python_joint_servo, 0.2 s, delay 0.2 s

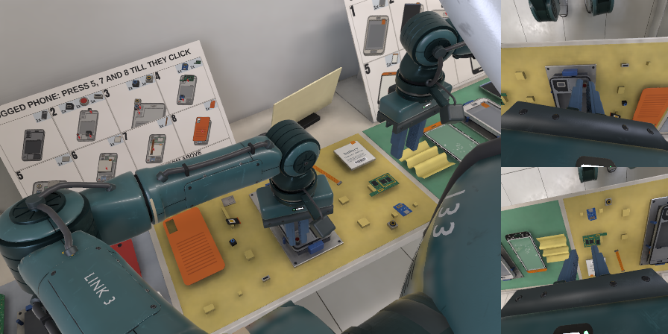R joints 84 56 -89 121 -94 88 -115, 381 -212 931, 0 0 -100, 0 100 0, 26. L joints 83 23 -100 111 80 -81 71, 365 35 868, 0 0 -100, 32 95 0, 9. Torso joints 391. Base. Camera 39 223 1422, 66 -26 -70, -47 -87 -13
right.servo_j([1.475, 0.984, -1.555, 2.120, -1.645, 1.543, -2.006])
right.gripper.move(0.026)
left.servo_j([1.456, 0.394, -1.746, 1.930, 1.390, -1.405, 1.234])
left.gripper.move(0.009)
torso.move(0.391)
base.move(0.000, 0.000, 0.000)

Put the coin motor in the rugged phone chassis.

left.servo_j([1.451, 0.394, -1.749, 1.931, 1.385, -1.403, 1.235])
